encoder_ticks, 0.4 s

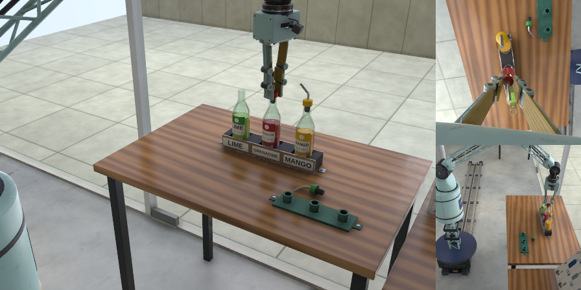R joints 12 51 77 0 52 -86, 944 -189 234, 0 0 -100, -96 26 0, 28. Torso joints 220. Base. Camera -280 -826 747, 73 51 -46, 57 -82 -1
2181,2626,2921,2046,2644,1066,28,220,0,0,2048

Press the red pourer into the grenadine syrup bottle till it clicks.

2181,2629,2921,2046,2641,1066,50,220,0,0,2048
